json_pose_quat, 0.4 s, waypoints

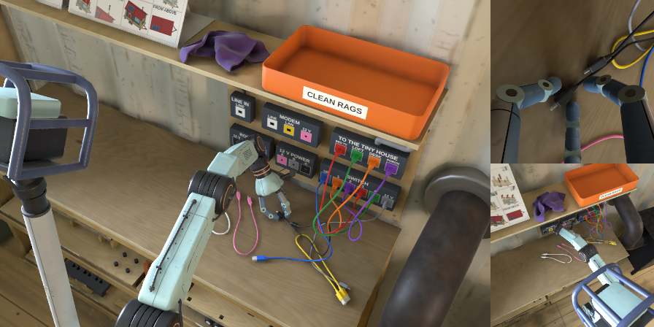R 622 -6 21, -14 -57 -81, -97 -10 23, 31, tips 0 -24 147, 21 12 147, -19 12 146. Base. Camera -358 -457 1298, 61 37 -70, 52 -86 0
{"arm": {"position": [0.622, -0.006, 0.021], "rotation": [0.278, 0.728, -0.611, 0.139], "gripper": 0.031, "thumb": [0.000, -0.024, 0.147], "index": [0.021, 0.012, 0.147], "middle": [-0.019, 0.012, 0.146]}, "base": [0.000, 0.000, 0.000]}

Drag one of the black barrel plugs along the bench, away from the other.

{"arm": {"position": [0.625, -0.007, 0.015], "rotation": [0.280, 0.729, -0.610, 0.134], "gripper": 0.006, "thumb": [0.000, -0.011, 0.147], "index": [0.010, 0.006, 0.147], "middle": [-0.009, 0.005, 0.147]}}
